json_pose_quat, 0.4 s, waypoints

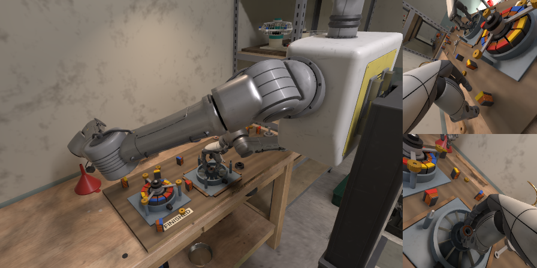R 458 56 69, 0 0 -100, 97 24 0, 23, tips 15 31 134, 26 71 135, 7 71 135, -11 47 60. L 684 373 93, 30 -8 -95, 26 97 0, 22, tips 14 -24 134, 17 -77 135, 7 -47 80, -11 -43 71. Base. Camera -173 654 709, 67 -58 -47, -67 -74 -4
{"right": {"position": [0.458, 0.056, 0.069], "rotation": [0.001, -0.618, -0.787, 0.000], "gripper": 0.023, "thumb": [0.015, 0.031, 0.134], "index": [0.026, 0.071, 0.135], "middle": [0.007, 0.071, 0.135], "ring": [-0.011, 0.047, 0.060]}, "left": {"position": [0.684, 0.373, 0.093], "rotation": [0.155, 0.130, 0.979, -0.020], "gripper": 0.022, "thumb": [0.014, -0.024, 0.134], "index": [0.017, -0.077, 0.135], "middle": [0.007, -0.047, 0.080], "ring": [-0.011, -0.043, 0.071]}, "base": [0.000, 0.000, 0.000]}

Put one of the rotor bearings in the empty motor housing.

{"right": {"position": [0.459, 0.054, 0.067], "gripper": 0.009, "thumb": [0.017, 0.051, 0.128], "index": [0.024, 0.061, 0.132], "middle": [0.006, 0.061, 0.131], "ring": [-0.011, 0.046, 0.060]}, "left": {"rotation": [0.155, 0.130, 0.979, -0.019], "gripper": 0.023, "index": [0.016, -0.078, 0.135], "ring": [-0.011, -0.043, 0.072]}}
